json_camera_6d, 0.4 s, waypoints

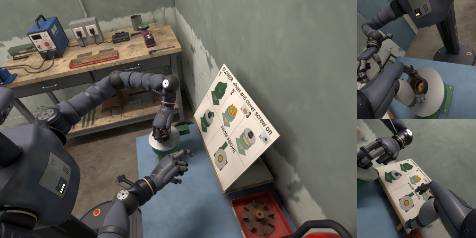R 17 168 688, 70 21 68, 34 -94 -6, 85, tips 15 -3 125, 24 97 126, 6 97 126, -10 40 66, -22 40 59. L -66 65 871, 12 71 70, 46 -66 59, 46, tips 15 -16 124, 24 -77 125, 7 -78 125, -10 -43 55, -22 -42 51. Base. Camera 779, -12 -70 -70
{"right": {"position": [0.017, 0.168, 0.688], "rotation": [-0.627, -0.273, 0.730, 0.337, -0.939, -0.062], "gripper": 0.085, "thumb": [0.015, -0.003, 0.125], "index": [0.024, 0.097, 0.126], "middle": [0.006, 0.097, 0.126], "ring": [-0.010, 0.040, 0.066], "little": [-0.022, 0.040, 0.059]}, "left": {"position": [-0.066, 0.065, 0.871], "rotation": [-0.880, -0.247, 0.406, 0.459, -0.664, 0.591], "gripper": 0.046, "thumb": [0.015, -0.016, 0.124], "index": [0.024, -0.077, 0.125], "middle": [0.007, -0.078, 0.125], "ring": [-0.010, -0.043, 0.055], "little": [-0.022, -0.042, 0.051]}, "base": [0.000, 0.000, 0.000]}

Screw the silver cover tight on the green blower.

{"right": {"position": [0.017, 0.168, 0.688], "rotation": [-0.627, -0.274, 0.729, 0.337, -0.939, -0.062], "gripper": 0.086, "thumb": [0.015, -0.003, 0.125], "index": [0.024, 0.096, 0.126], "middle": [0.006, 0.097, 0.126], "ring": [-0.010, 0.040, 0.066], "little": [-0.022, 0.040, 0.059]}, "left": {"position": [-0.066, 0.065, 0.871], "rotation": [-0.547, -0.542, 0.638, 0.828, -0.460, 0.320], "gripper": 0.053, "thumb": [0.016, -0.012, 0.125], "index": [0.024, -0.082, 0.125], "middle": [0.006, -0.082, 0.125], "ring": [-0.010, -0.043, 0.055], "little": [-0.021, -0.041, 0.052]}, "base": [0.000, 0.000, 0.000]}
